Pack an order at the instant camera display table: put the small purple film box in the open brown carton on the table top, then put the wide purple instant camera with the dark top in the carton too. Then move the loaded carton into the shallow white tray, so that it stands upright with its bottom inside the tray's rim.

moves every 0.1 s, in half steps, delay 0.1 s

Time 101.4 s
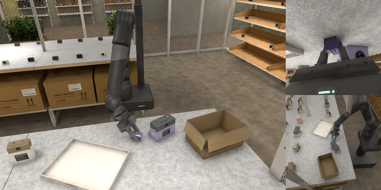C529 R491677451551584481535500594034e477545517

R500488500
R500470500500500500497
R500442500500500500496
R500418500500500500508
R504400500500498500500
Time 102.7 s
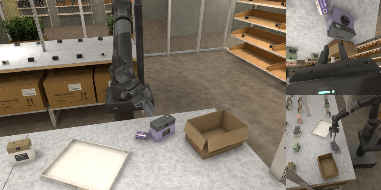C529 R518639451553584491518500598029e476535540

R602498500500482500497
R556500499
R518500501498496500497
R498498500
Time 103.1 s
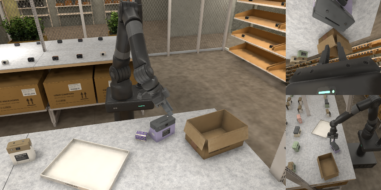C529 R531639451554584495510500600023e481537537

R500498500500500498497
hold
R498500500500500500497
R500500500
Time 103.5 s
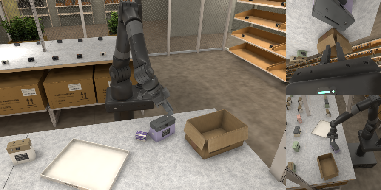C529 R531639451554584495509500600017e481537537

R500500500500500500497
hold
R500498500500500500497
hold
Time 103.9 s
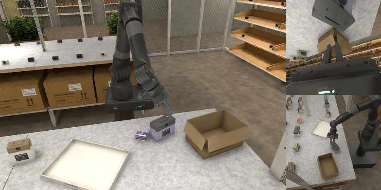C529 R531639451554584495509500600011e481537537

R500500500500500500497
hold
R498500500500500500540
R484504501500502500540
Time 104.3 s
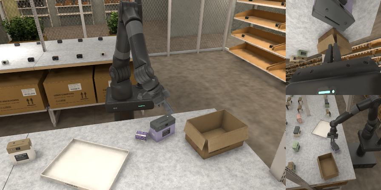C529 R531639451554584495509500600006e481537537

R466510502500504500540
R438518504500508500540
R415526507500510500540
R399532508500512500537
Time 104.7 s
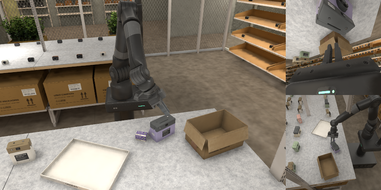C529 R522641451554584493513500599019e478536538

R393536508500512500500
R391542506500514500500
R395548506500514500500
R414560505502514502500
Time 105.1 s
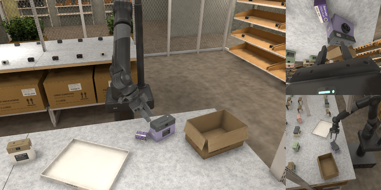C529 R498651453554583487524500597046e473536536

R432568502500512502500
R462566500500508502500
R486552499500504500500
R502530498500502500500
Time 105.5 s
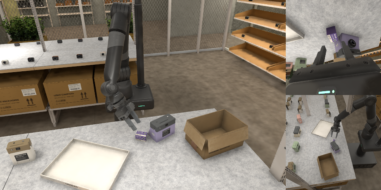C529 R489662453552584484529500596052e473539528

hold
Re508502500
hold
hold
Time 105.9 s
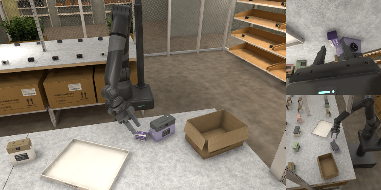C529 R489665453552584483530500595052e474540526

R512508497
R524520495
R528540496
R522552497500498500497
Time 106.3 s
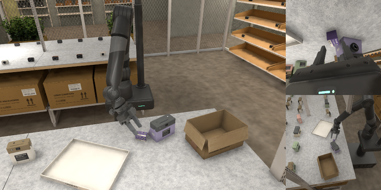C529 R492668452552584483530500595052e477542523

R518550497
R514536497
R508518498
R502506500500500500497
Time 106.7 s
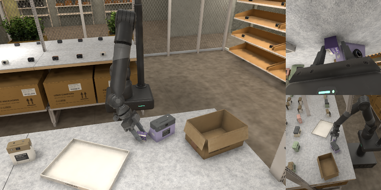C529 R496677452552584484529500596049e479546517

hold
R502498500500500500497
hold
R500500500500500500497
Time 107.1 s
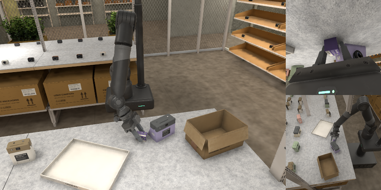C529 R496677452552584484529500596043e479546517

hold
R500500500500500500497
R500498500
R500498500500500500497
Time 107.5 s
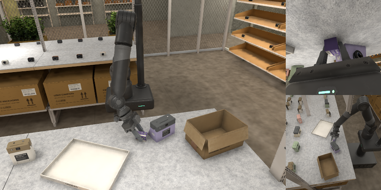C529 R496677452552584484529500596037e479546517

hold
R500496500500500500497
R500480500500498500500
R500460500500496500500
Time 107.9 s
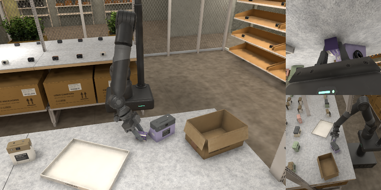C529 R496676452552584484529500596034e479545518

R500432500500492500500
R502410500500490500500
R502392500500488500500
R506388500500486500500
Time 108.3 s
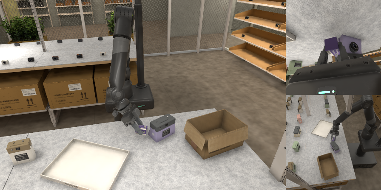C529 R496662452553584487524500597034e475539530

R518388501500484500500
R536396500500482500500
R560412499500480500500
R582430499500480500500
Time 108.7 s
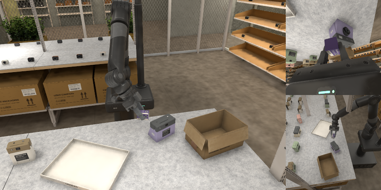C529 R501640452554584493512500599034e471535540

R602456500500480498500
R610478498500482498500
R612496498500484500500e545514479
R612504496500486500500
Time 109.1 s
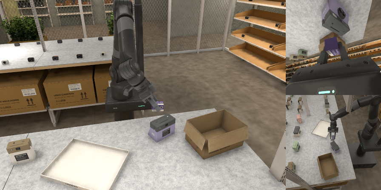C529 R522632452554584501499500600034e478536538

R614508499500486498500
R612508496500486498500
R614508499500486498500
R612508496500486500500
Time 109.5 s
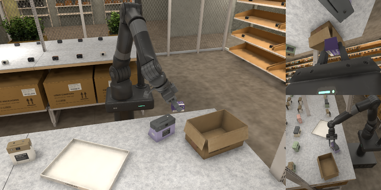C529 R545633451554584506488500599034e488541532

R612508498500486500500
R612508498500486500500
R612508498500486498500e562540471
R612508496500486498500
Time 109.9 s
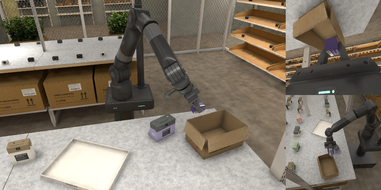C529 R568635450553584512478499598034e500548526

R612508498498486498500
R610510498498486498500
R602518498500486498500
R590528497500488500500
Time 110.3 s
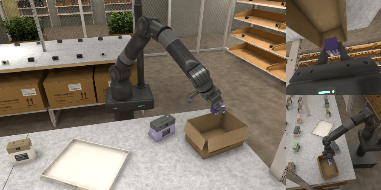C529 R591637450552584517468500595034e512558520

R560532499500490500500
R530530502
R508520498500498498500
hold
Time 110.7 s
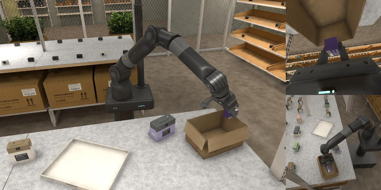C529 R602643450550584521463500593034e517565516

hold
hold
hold
R496510502
R494524504500498500500
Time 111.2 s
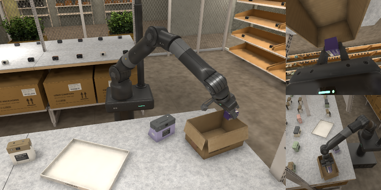C529 R602644449551584521462500593034e517565516

R496548502
R498568502
R498588502
R498592500e521532483
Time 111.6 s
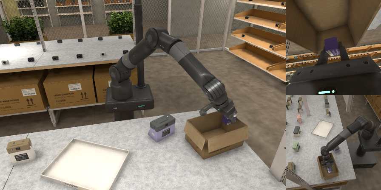C529 R601657450550584521461500592034e519569513

R498588498
R500574500
R498556500
R498538500500500500518
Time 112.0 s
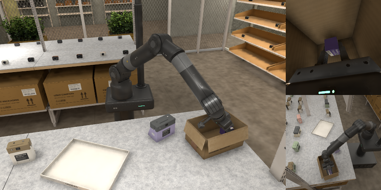C529 R601672450550584521461500592034e522575510

R500520500
hold
hold
hold
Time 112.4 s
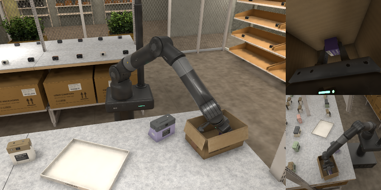C529 R601676450550584521461500592046e523576509

hold
hold
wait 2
R500480500
R500458500500500500522
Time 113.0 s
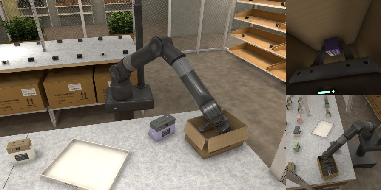C529 R601676450550584521461500592052e522576509

R500428500
R498410502498500500500
R492396502494500498500
R482394501488502497500
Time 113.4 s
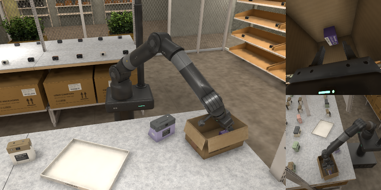C529 R601660450551584520461501592068e518568514

R468406502476504495500
R458422506468504494500
R450446507464506496500
R446462505462506500500
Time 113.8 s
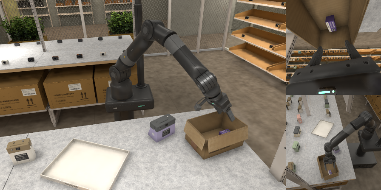C529 R594643451554584504464518592074e508553526

R446476505462506506500
R446482505463506510500
R446490507463506514500
R444494507465506518500
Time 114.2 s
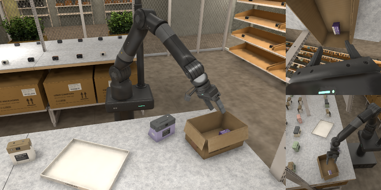C529 R581638452549584476467543584074e501543539

R444498507469506522500
R444498507471506524500
R441498509474506529500
R441498511476506531500
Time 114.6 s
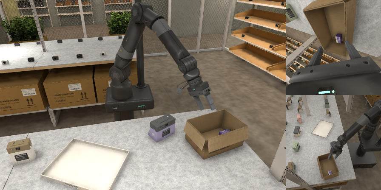C529 R571637453536584459463553576074e500540551

R441496511480506535500
R441496511484506537500
R439498511490508537500e541516560
R437498510494508538500
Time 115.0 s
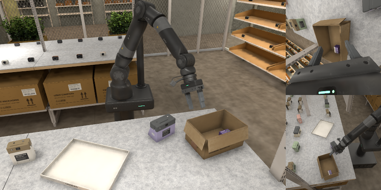C529 R557637456511584447451552571074e505541564

R437500512498508540500
R437502512502506540500
R439506515506506540500
R439508515510508539500
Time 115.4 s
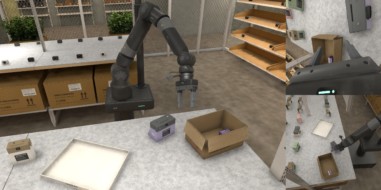C529 R546637458489584447443539572074e512544570

R441512515516508535500
R441518515520508533500
R445528511520506529500
R452534507521504525500
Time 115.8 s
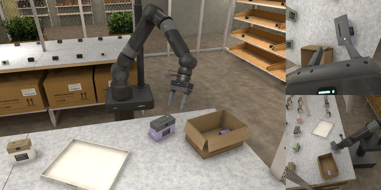C529 R532641462464584459440513579074e517547568

R464538502517504517500
R478534499511504511500
R492522500506502506500
R496508500
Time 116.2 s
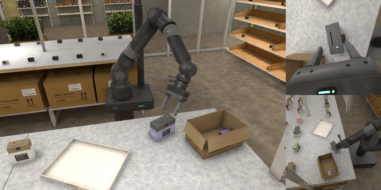C529 R527648462455583467441500581074e522551563

hold
hold
R488506491500502498500
R479516485
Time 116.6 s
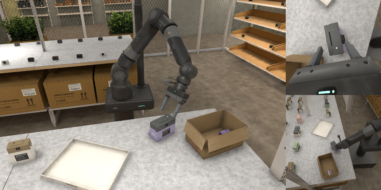C529 R526648461455583468441500581074e522551563

R473534482500504500500
R479548487500502500495
R483546489500502500500
R486534491500500500495
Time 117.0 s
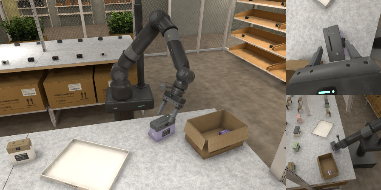C529 R522656458455584469443500582070e525554559

R492518496500500500495
R496506498500500500495
hold
R502498500500500500495
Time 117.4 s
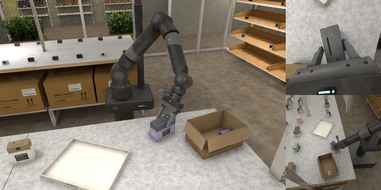C529 R521659458455583469443500582069e526555558

hold
R500500500500500500495
hold
R500500500500500500495
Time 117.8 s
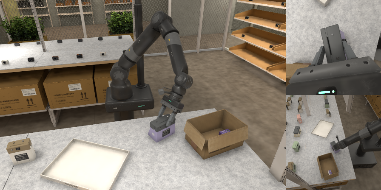C529 R521659458455583469443500582059e527555558

R500498500
R500498500500500500495
hold
R500498500500500500495
hold
R500496500
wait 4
R502478500500494500500
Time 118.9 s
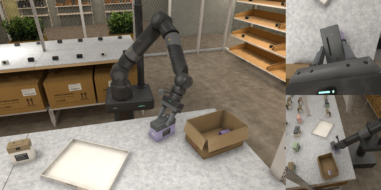C529 R521659458455584469443500582057e526555557

R502454498500486500500
R502424498500476500500
R506404498500468500500
R512394497500462500500
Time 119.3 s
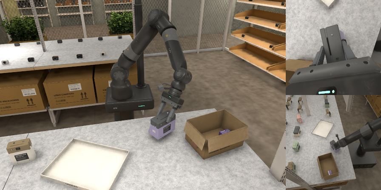C529 R521648457459584464433500575057e516547562

R520400493500460500500
R531414490498460500500
R543426486498462502500
R555442485500462502500
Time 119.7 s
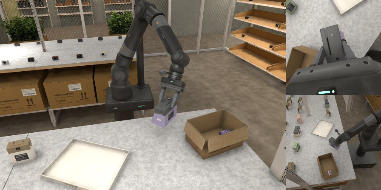C529 R527628455473584452413500550057e500538564

R565454484500460500500
R575466480500460500500
R585476479500460500500
R593486477498460500500
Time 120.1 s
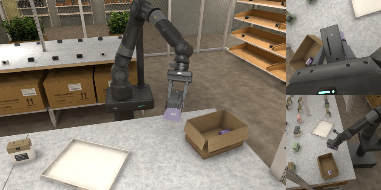C529 R540621452485584448404500527057e499538561

R596492475498460500500
R599496478500460500500
R600496476500460500500
R599496478500460500500
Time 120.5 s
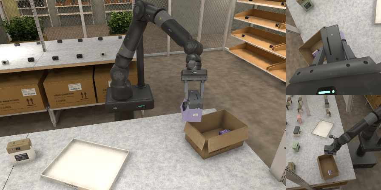C529 R560620447500584445400500499057e504541556

R597498478500462500500
R589506481498462498500
R577516482498466498500
R551524489500474500500
